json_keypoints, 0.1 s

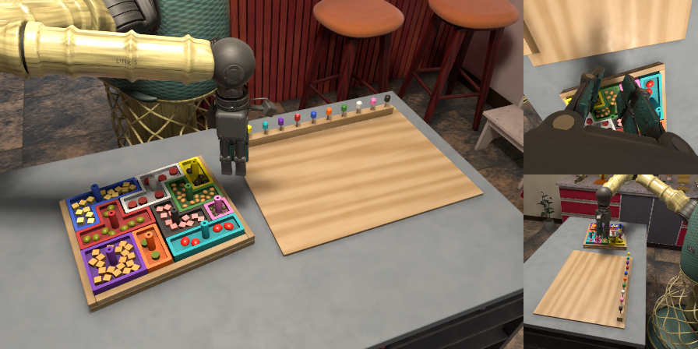R 614 -304 126, 1 0 -100, 62 -79 0, 32. Base. Camera 1127 -778 748, -49 53 -69, 73 69 2
{"arm": {"points": [612.9, -303.8, 246.0, 597.6, -282.9, 126.0, 629.9, -324.3, 126.1]}, "base": [0.0, 0.0, 0.000]}

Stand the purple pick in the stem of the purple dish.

{"arm": {"points": [597.4, -242.7, 246.7, 587.8, -218.8, 126.6, 610.8, -266.0, 126.8]}}
